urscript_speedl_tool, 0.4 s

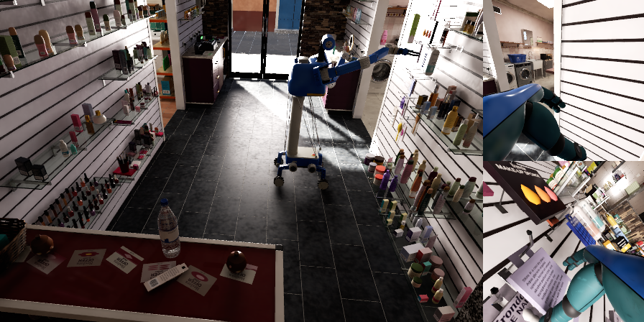R 1516 623 2781, 100 9 -4, -4 0 -100, 96, tips 13 -10 123, 21 103 125, 4 104 125. L 1270 891 3304, 56 70 -44, -71 12 -70, 78, tips 15 0 125, 21 -93 125, 4 -93 125. Base. Camera 2113, 1 53 85, 100 -1 0

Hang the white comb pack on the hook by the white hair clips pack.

speedl(in_tool([-0.008, -0.005, -0.093, 0.00, 0.00, 0.00]), a=5) # right
rq_move(0) # right
set_thumb([0.003, 0.005, 0.001]) # right
set_index([0.000, 0.000, 0.000]) # right
set_middle([0.000, -0.004, 0.000]) # right
speedl(in_tool([-0.178, -0.094, -0.124, -0.32, -0.24, 0.57]), a=5) # left
rq_move(47) # left
set_thumb([0.000, 0.000, 0.000]) # left
set_index([0.000, 0.000, 0.000]) # left
set_middle([0.000, 0.000, 0.000]) # left
set_base([0.000, 0.000, 0.000])
